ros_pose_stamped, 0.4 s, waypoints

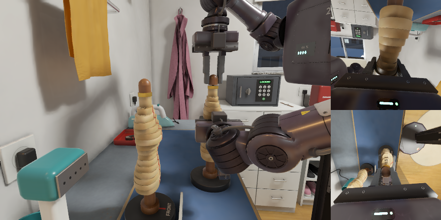R 479 -29 322, 0 0 -100, -98 22 0, 24. L 471 -38 202, -35 -94 0, 94 -35 0, 55. Base. Camera 731 435 350, -23 -95 -21, -97 24 -2
right_pose: {position: {x: 0.4789, y: -0.0294, z: 0.3218}, orientation: {x: -0.624, y: 0.782, z: 0.000, w: 0.001}}
right_gripper: {position: 0.0242}
left_pose: {position: {x: 0.4706, y: -0.0379, z: 0.2023}, orientation: {x: 0.581, y: 0.403, z: -0.581, w: 0.403}}
left_gripper: {position: 0.0549}
base: {forward: 0.0000, left: 0.0000, turn_left: 0.000}

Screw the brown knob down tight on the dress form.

right_pose: {position: {x: 0.4785, y: -0.0298, z: 0.3219}, orientation: {x: -0.207, y: 0.978, z: 0.001, w: 0.000}}
right_gripper: {position: 0.0000}
left_pose: {position: {x: 0.4709, y: -0.0374, z: 0.2018}, orientation: {x: 0.581, y: 0.403, z: -0.581, w: 0.403}}
left_gripper: {position: 0.0452}
base: {forward: 0.0000, left: -0.0001, turn_left: 0.000}
